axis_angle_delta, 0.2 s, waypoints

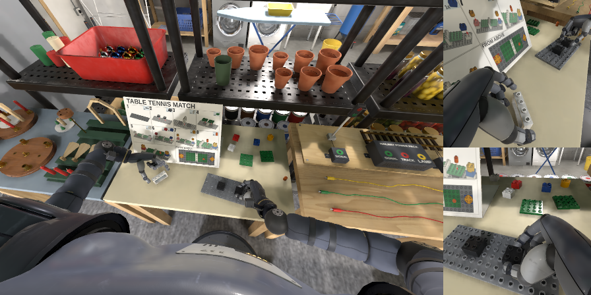R 365 -9 784, 9 61 -79, 99 -8 6, 15, tips 18 24 124, 16 64 125, 7 46 63, -10 42 56, -22 42 51. L 352 358 802, -41 -55 -73, -80 61 0, 52, tips 15 -1 124, 15 -93 125, 6 -43 74, -10 -40 66, -21 -39 59. Camera 117 15 1456, 55 12 -83, 22 -98 0

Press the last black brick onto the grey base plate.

right position: 0.0 0.1 -0.2; rotation: -0.22 0.96 -0.16 3.0; gripper: 0.2; thumb: 0.0 0.1 0.0; index: 0.0 -0.1 0.0; middle: 0.0 0.0 0.0; ring: 0.0 0.0 0.0; little: 0.0 0.0 0.0
left position: 0.0 -0.1 -0.3; rotation: -0.50 0.86 -0.06 0.1; gripper: 4.4; thumb: 0.0 -0.6 0.0; index: 0.0 0.5 0.0; middle: 0.0 0.0 0.0; ring: 0.0 0.0 0.0; little: 0.0 0.0 0.0
